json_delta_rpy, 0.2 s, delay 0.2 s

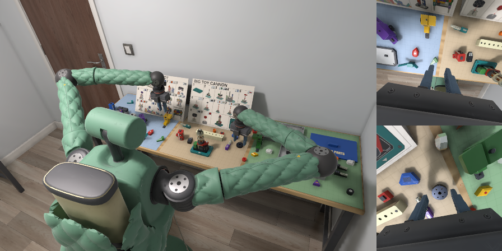R 660 -353 37, 0 0 -100, -34 -94 0, 55. L 637 121 212, 0 0 -100, -16 -99 0, 27. Camera -435 -554 1058, 71 34 -62, 36 -93 -10

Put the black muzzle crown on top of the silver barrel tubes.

{"right": {"position": {"x": 0.0, "y": 0.0, "z": -8.8}}, "left": {"position": {"x": 0.0, "y": -0.1, "z": 0.0}}}
